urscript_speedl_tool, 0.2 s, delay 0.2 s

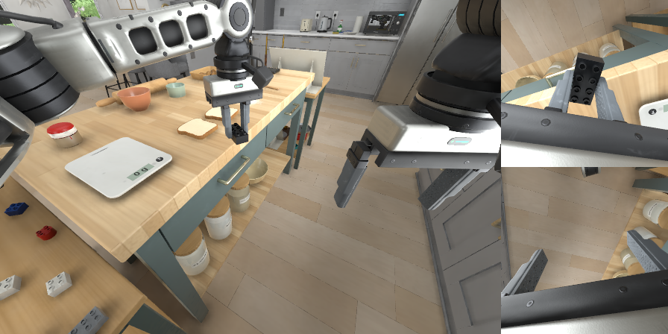R 187 193 160, 0 100 0, -100 0 3, 110. L -33 213 384, 0 100 0, -89 0 -46, 30. Base. Camera 462, 0 65 76, 100 0 0

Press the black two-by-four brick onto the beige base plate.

speedl(in_tool([0.000, 0.000, 0.000, 0.00, 0.00, 0.00]), a=5) # right
rq_move(0) # right
speedl(in_tool([-0.002, 0.001, 0.003, 0.00, 0.00, 0.00]), a=5) # left
rq_move(255) # left
set_base([-0.001, 0.000, 0.32])
